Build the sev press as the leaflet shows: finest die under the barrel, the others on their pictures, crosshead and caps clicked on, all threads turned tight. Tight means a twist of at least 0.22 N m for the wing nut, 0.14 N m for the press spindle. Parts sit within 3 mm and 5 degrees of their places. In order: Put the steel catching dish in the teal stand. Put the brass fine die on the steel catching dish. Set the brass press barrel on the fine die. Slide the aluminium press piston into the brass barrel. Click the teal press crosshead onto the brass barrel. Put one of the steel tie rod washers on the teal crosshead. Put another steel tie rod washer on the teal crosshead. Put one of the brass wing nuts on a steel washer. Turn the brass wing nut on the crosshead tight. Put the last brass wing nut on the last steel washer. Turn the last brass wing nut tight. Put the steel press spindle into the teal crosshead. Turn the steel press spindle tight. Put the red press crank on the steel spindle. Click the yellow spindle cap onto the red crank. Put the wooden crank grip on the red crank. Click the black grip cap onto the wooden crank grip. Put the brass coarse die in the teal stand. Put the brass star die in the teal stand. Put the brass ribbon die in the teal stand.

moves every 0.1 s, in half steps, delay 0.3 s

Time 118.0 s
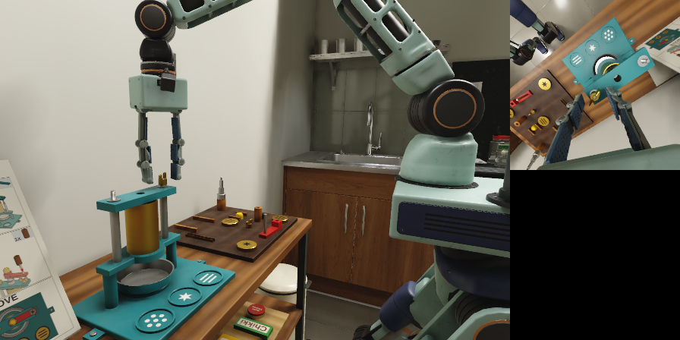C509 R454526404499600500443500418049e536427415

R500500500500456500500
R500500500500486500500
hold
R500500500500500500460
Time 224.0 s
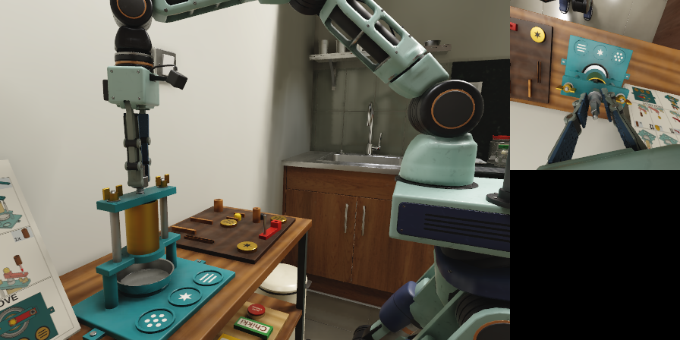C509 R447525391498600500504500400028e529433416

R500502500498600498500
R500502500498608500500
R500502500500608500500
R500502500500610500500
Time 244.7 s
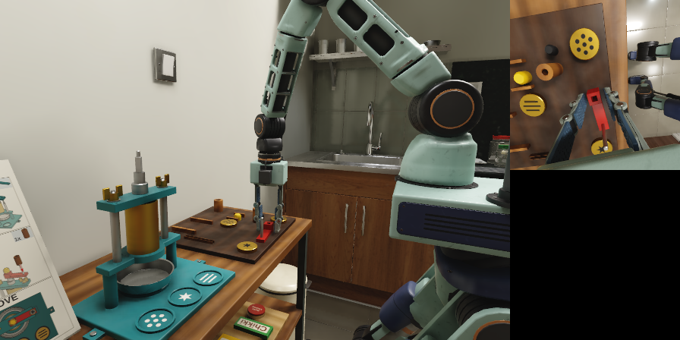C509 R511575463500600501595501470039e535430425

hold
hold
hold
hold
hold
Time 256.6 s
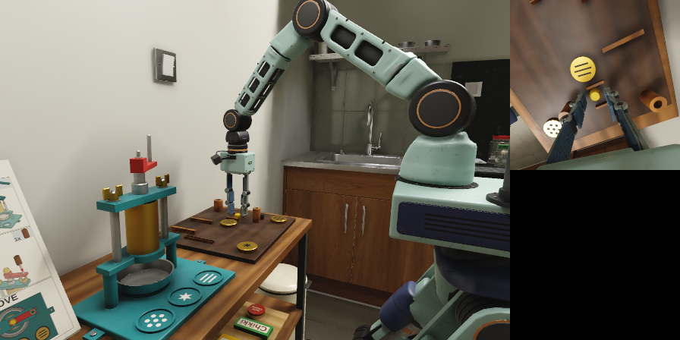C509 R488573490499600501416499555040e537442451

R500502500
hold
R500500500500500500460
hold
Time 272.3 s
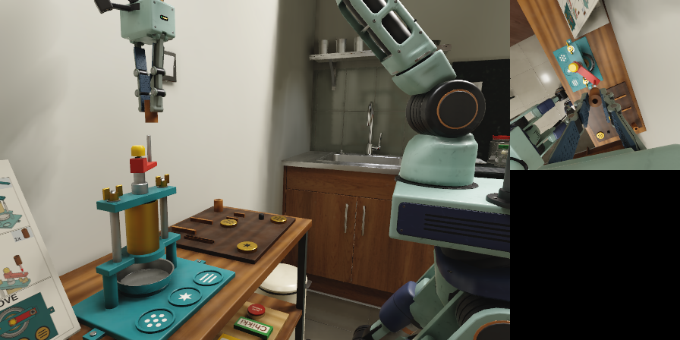C509 R447493410499600499417500555023e535427410

hold
R500500500
hold
hold
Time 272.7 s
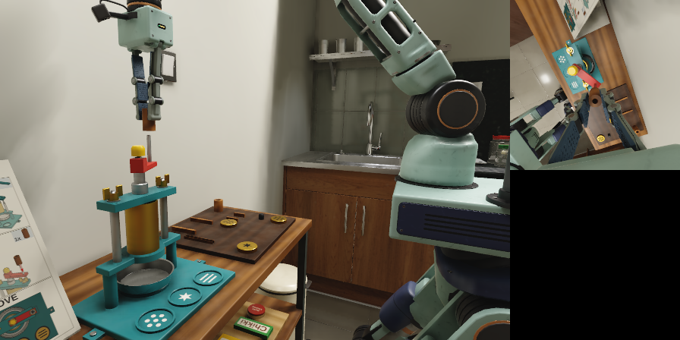C509 R447495410498600498417500555023e535427410

R498502500
R496506501
R496510499
R498510498
R500510500
R502512500
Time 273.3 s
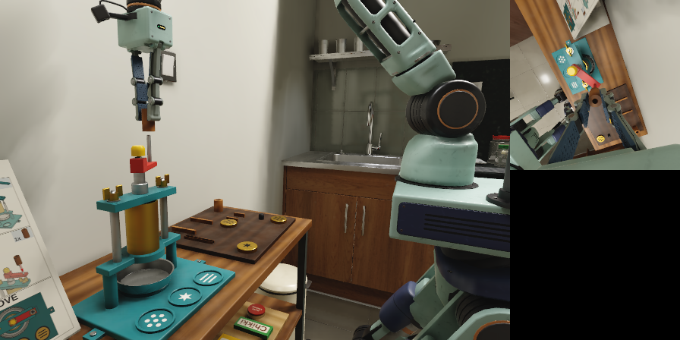C509 R446496410499600498417500555023e535428410

R500512500
R500510500
R500510500
R500510500
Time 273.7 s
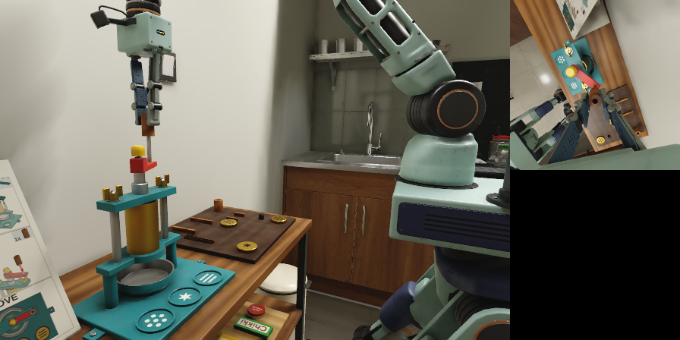C509 R446499409499600498417500555023e535428410

R500510500
R500510500
R500510500
R500512500
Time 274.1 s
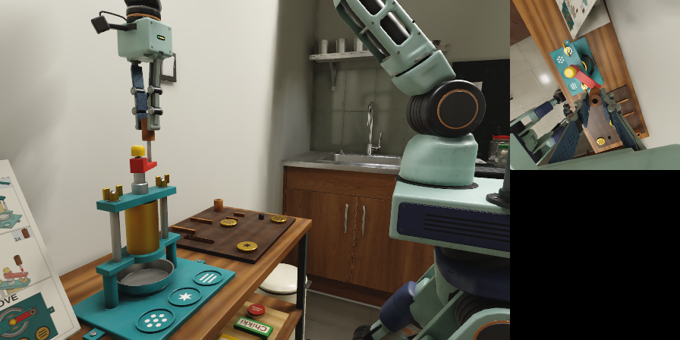C509 R446501409499600498417500555023e535428410

R500512500
R500510500
R500510500
R500510500
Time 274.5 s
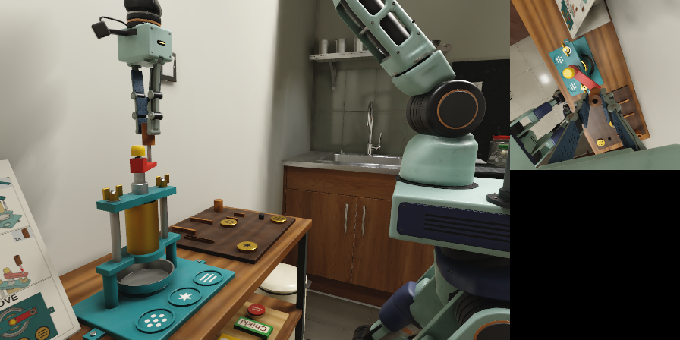C509 R446504409499600498417500555023e534428410

R500510500
R502512500
R502512498
R500510498
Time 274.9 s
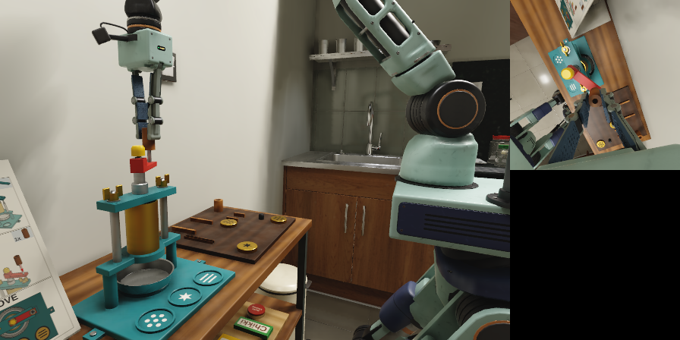C509 R446506409499600498417500555023e534428410

R500510500
R500510500500500498500
R500510500
R500512500
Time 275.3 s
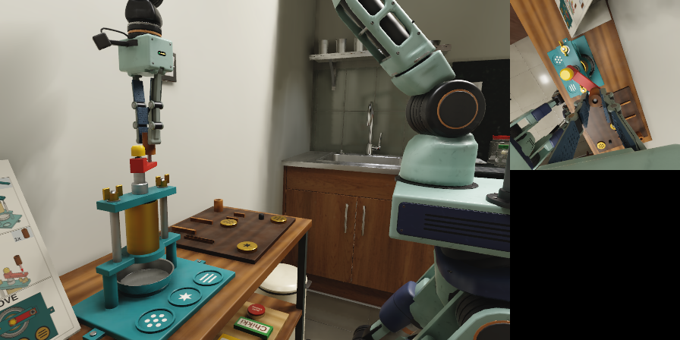C509 R446508409499600498417500555023e534428410

R500510500
R500510500
R500508500
R500504500
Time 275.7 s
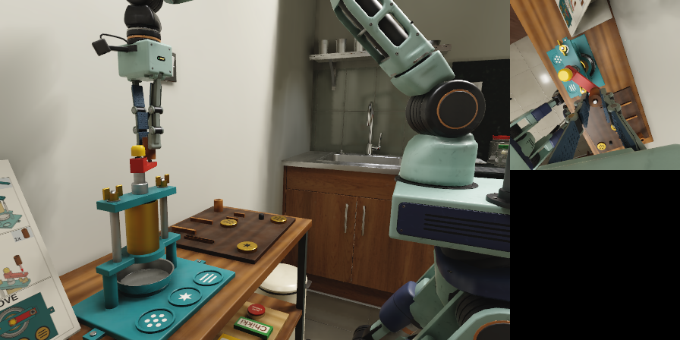C509 R446511409499600498417501555023e533429410

hold
hold
R500502500500500500511
hold
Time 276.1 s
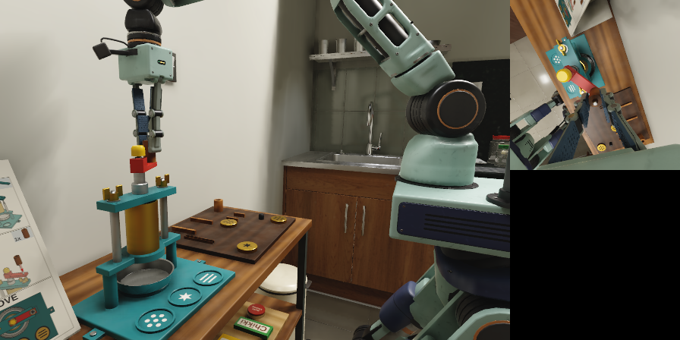C509 R446512409499600498417500555023e533429410

hold
hold
hold
hold
R500480500
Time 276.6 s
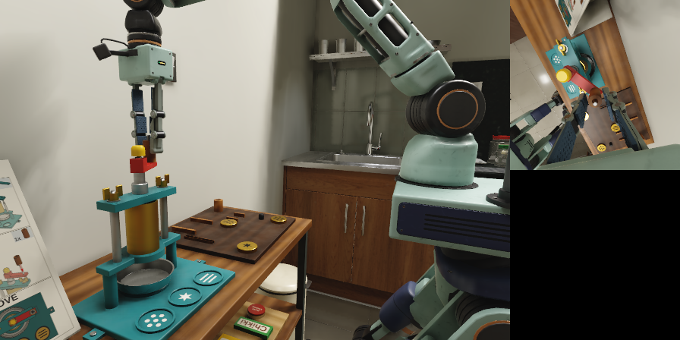C509 R446512409499600498417500555035e533429410

R500462500
R506452507
R514458520
R531480541500504500500
R547508560500508500500
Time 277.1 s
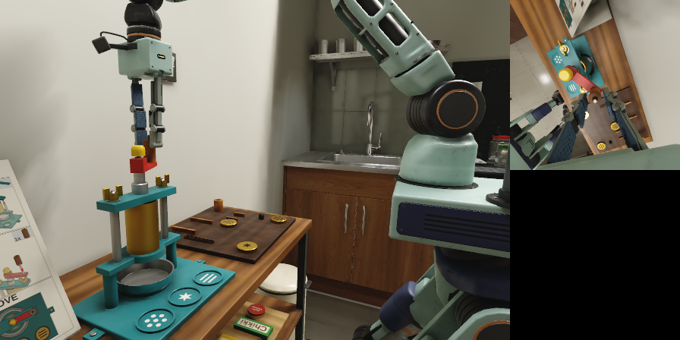C509 R446507409499600498417500555035e534428410

R556532572500512500500
R559544576502516500500
R556552574502518500500
R556558574502518500500e523486512
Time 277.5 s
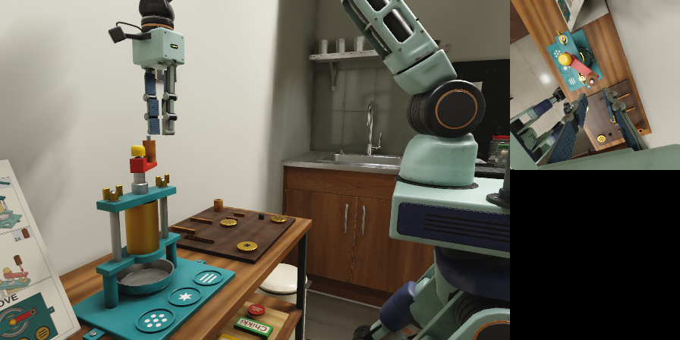C509 R454505419499600498419500559035e542422414

R556558572500518498500
R556558572502518498500
R556560574502518500500
R556560572502518500500
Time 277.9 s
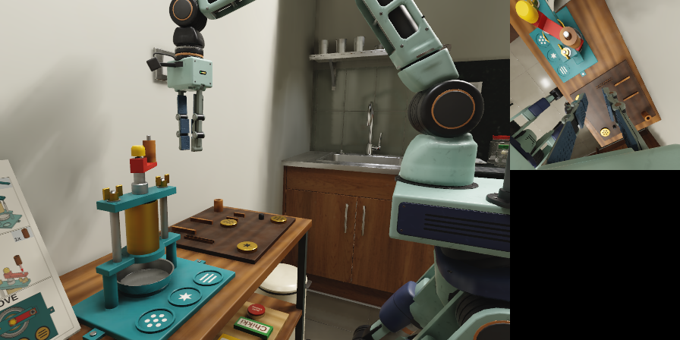C509 R466517436499600499427500569035e548419418

R556560574502518500500
R556560572502518500500
R556558572500518500500
R554558573500518500500
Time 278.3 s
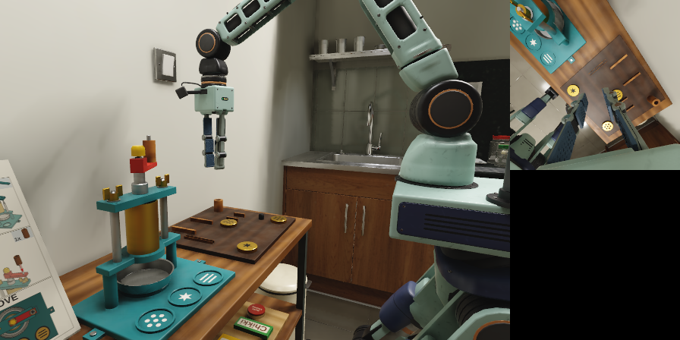C509 R478530452499600500438499578035e549419423

R556560572502518500500
R556560572502518500500
R553558571502516500500
R553560569502516500500
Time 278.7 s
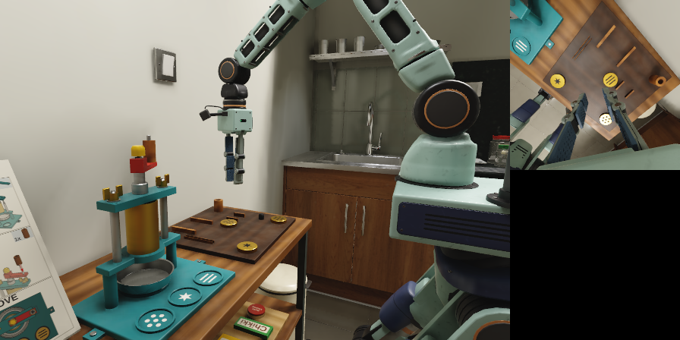C509 R489543468499600500449499586035e549421431

R548562564500514500500
R544560556500512500500
R531554543
R519542525502502500500
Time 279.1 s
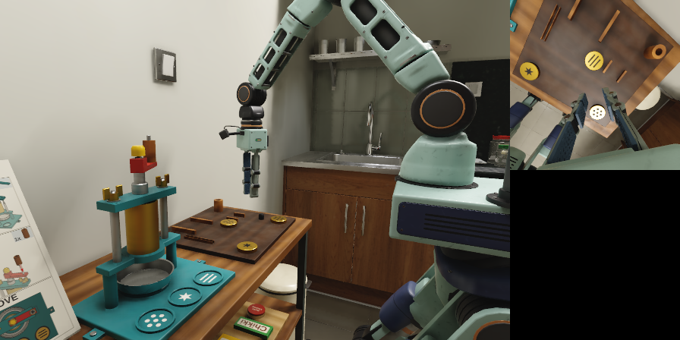C509 R501556484499600501460499592035e547427441

R508528511
R503518504
R500508502e491504498
hold
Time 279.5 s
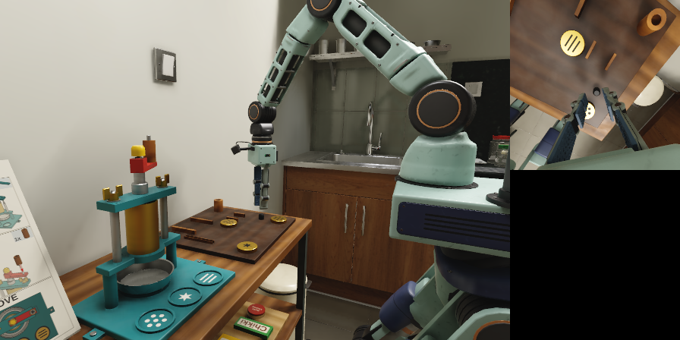C509 R507567492500600501464499593035e545432448

hold
hold
R500512500500502500500
R500522500
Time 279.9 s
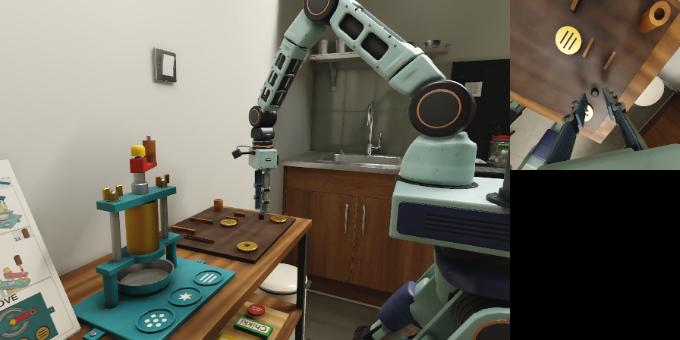C509 R507568492500600501464499593035e544432447

R500526500500502500500
R500524498
R500518498
R500510500
